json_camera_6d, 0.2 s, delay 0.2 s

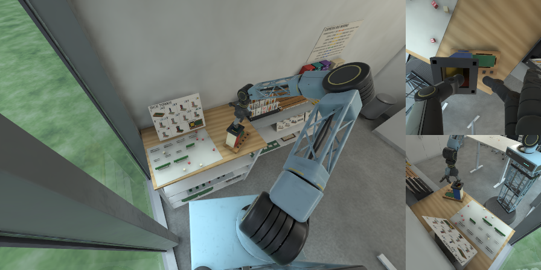R 262 -87 1138, 2 57 82, 61 -66 44, 40, tips 0 -33 176, 30 116 164, 0 31 178, -30 117 164. Camera 1087, 0 -60 -80
{"arm": {"position": [0.262, -0.087, 1.138], "rotation": [-0.789, -0.494, 0.366, 0.614, -0.656, 0.439], "gripper": 0.040, "thumb": [0.000, -0.033, 0.176], "index": [0.030, 0.116, 0.164], "middle": [0.000, 0.031, 0.178], "ring": [-0.030, 0.117, 0.164]}}

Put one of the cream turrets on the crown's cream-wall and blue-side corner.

{"arm": {"position": [0.194, -0.111, 1.139], "rotation": [-0.799, -0.480, 0.361, 0.600, -0.667, 0.441], "gripper": 0.041, "thumb": [0.000, -0.033, 0.176], "index": [0.030, 0.124, 0.158], "middle": [0.000, 0.031, 0.178], "ring": [-0.030, 0.125, 0.157]}}
